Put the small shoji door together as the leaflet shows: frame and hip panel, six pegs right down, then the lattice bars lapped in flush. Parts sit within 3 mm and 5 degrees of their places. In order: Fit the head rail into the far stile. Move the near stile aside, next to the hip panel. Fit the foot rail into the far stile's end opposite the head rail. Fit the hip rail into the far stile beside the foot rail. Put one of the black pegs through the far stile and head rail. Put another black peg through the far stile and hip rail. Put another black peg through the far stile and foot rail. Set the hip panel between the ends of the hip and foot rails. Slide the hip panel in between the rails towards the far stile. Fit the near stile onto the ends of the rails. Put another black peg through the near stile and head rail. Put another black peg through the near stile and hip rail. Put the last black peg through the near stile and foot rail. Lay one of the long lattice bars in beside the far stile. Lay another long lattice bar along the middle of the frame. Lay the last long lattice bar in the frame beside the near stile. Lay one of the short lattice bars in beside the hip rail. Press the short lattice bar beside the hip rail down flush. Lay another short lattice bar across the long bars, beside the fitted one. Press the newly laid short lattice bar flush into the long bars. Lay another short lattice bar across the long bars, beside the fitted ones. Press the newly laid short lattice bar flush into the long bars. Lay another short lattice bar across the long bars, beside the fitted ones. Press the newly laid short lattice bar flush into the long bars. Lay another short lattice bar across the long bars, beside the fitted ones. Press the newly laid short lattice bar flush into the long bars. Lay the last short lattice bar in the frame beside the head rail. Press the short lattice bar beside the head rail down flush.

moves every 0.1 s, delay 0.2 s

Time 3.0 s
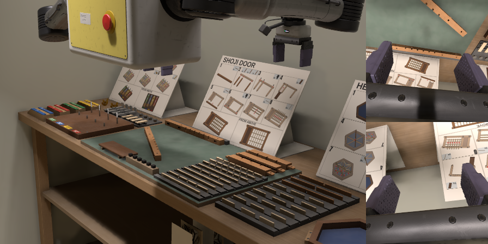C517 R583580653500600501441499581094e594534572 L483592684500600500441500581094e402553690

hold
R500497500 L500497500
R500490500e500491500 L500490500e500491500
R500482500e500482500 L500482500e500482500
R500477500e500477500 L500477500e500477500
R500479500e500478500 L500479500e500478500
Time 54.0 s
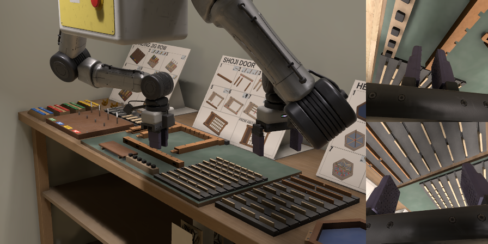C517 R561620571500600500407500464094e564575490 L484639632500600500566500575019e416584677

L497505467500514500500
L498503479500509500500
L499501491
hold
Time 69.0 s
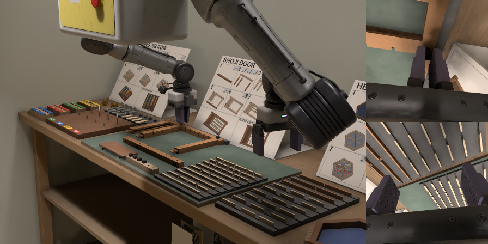C517 R561620571500600500407500464094e564575489 L503646729500600500581500559010e435564701

L500506500
L500504500
hold
hold
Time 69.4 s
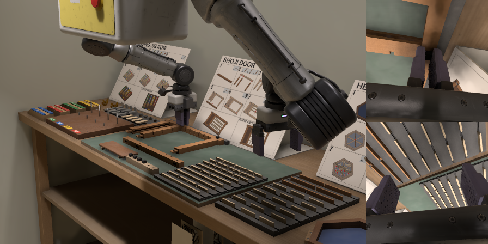C517 R561620571500600500407500464094e564575489 L503648729500600500581500559010e435565700

L500500500
hold
hold
hold
L500500500500500500510
L500500500500500500509
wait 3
L500496500
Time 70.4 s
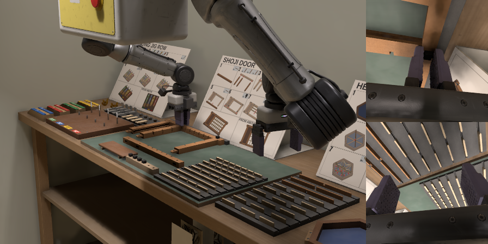C517 R561620571500600500407500464094e564575489 L503648729500600500581500558020e435565700

L500491498
L497486489
L493484476
L489486461
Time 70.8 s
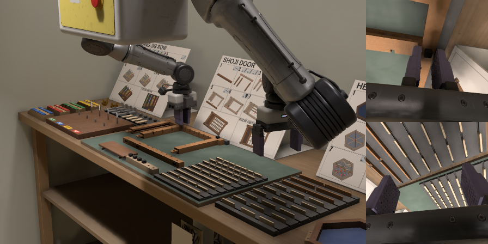C517 R561620571500600500407500464094e564575489 L503645728500600500581500559019e433564701

L487489451
L485491445
L484492444
L484495444
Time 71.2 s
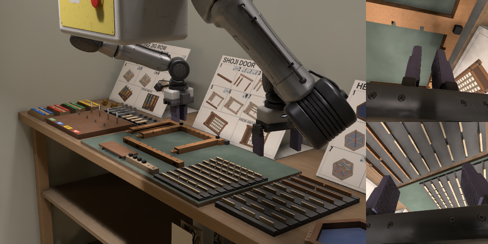C517 R561620571500600500407500464094e564575489 L498640711500600500581500559019e422561701

L485497444
L485499443
L485499443
L484500443
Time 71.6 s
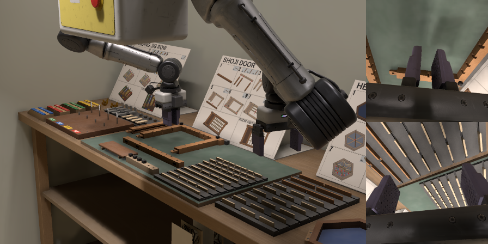C517 R561620571500600500407500464094e564575489 L492637688500600500581500559019e415562698

L485500444
L485501445
L485502445
L485505446
